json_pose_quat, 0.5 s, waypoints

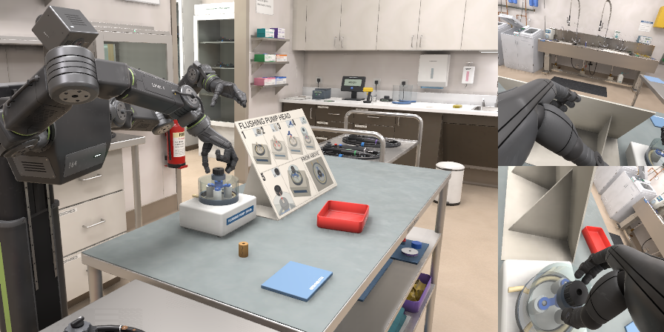R 521 3 1055, -1 -2 -100, 87 50 -2, 41, tips 12 12 104, 20 66 105, 5 66 105, -8 34 53, -18 33 46. L 455 301 1200, 26 -75 -61, -96 -23 -14, 81, tips 13 10 103, 18 -89 104, 3 -89 105, -11 -90 102, -24 -88 86. Base. Camera 898 -1101 1345, -25 94 -24, 97 26 1
{"right": {"position": [0.521, 0.003, 1.055], "rotation": [0.002, -0.502, -0.865, 0.012], "gripper": 0.041, "thumb": [0.012, 0.012, 0.104], "index": [0.020, 0.066, 0.105], "middle": [0.005, 0.066, 0.105], "ring": [-0.008, 0.034, 0.053], "little": [-0.018, 0.033, 0.046]}, "left": {"position": [0.455, 0.301, 1.200], "rotation": [0.223, 0.683, -0.581, 0.382], "gripper": 0.081, "thumb": [0.013, 0.010, 0.103], "index": [0.018, -0.089, 0.104], "middle": [0.003, -0.089, 0.105], "ring": [-0.011, -0.090, 0.102], "little": [-0.024, -0.088, 0.086]}, "base": [0.000, 0.000, 0.000]}

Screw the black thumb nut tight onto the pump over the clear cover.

{"right": {"position": [0.523, 0.003, 1.055], "rotation": [0.000, 0.094, -0.996, 0.000], "gripper": 0.030, "thumb": [0.012, 0.020, 0.104], "index": [0.020, 0.058, 0.105], "middle": [0.005, 0.058, 0.105], "ring": [-0.008, 0.034, 0.054], "little": [-0.018, 0.033, 0.050]}, "left": {"rotation": [0.223, 0.683, -0.581, 0.381]}}
